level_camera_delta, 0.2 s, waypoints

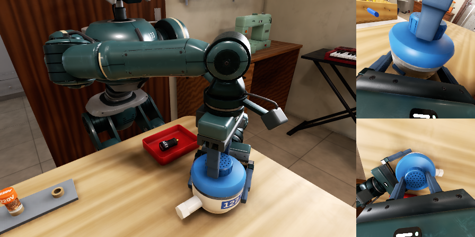R 73 291 320, 0 100 1, -49 1 -87, 51. L 76 376 325, -34 31 -89, -93 0 36, 106. Base. Camera 401, -1 51 86, 100 3 0

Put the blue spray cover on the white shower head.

R500506500500508500490 L500500500500500500490 B500500500
